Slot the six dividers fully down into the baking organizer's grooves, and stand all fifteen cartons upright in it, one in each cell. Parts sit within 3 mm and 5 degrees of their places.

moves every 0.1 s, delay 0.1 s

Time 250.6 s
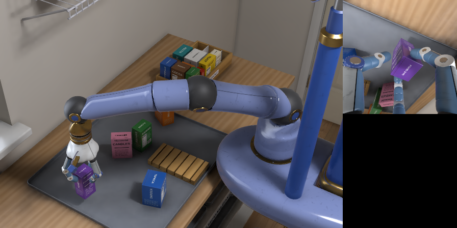C540 R442788506500600499424501564044t500473644i529513646m471513645e523708507

R518476543500487500500
R520482548500485499500e513474517
R521487551500484499500e511478518
R521490552500484500500
R521492552501484500500
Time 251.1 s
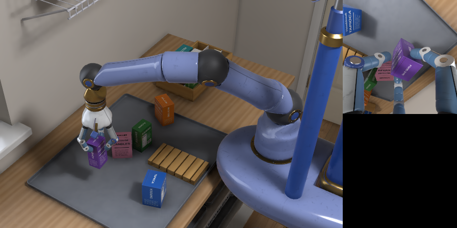C540 R452776530500600498410501543044t500473644i529513646m471513645e530693516

R521492552501484499500
R520493552500484499500
R521493552500484500500
R521493552501484500500e506490522
R521493552501484500500e504493521
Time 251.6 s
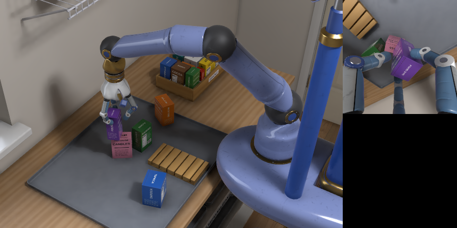C540 R462772555500600498401501517044t500473644i529513646m471513645e535683530

R520493551500484500500
R520493551500484500500
R521493552501485500500
R521493552501485500500
R520493551500484500500
